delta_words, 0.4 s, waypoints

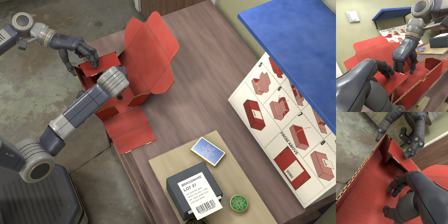R -166 1093 782, 18 98 7, -35 -1 94, 30, tips 15 26 124, 25 73 126, 6 68 125, -10 40 66, -21 39 60. L -277 1050 848, 47 78 -42, -86 50 -3, 72, tips 15 -2 124, 24 -88 125, 7 -89 126, -10 -40 66, -21 -39 60. Base. Camera 1878, 0 84 54, 100 0 0

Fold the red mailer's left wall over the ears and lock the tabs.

R right 40 up 70 near 30 tipnear 7 ccw 8 tipleft 14 close 8t500503499i499493499m500498500r500501500l500500500 L down 2 away 2 tipaway 0 close 17t498495500i500500500m499507499r500501500l500500500 B500499500
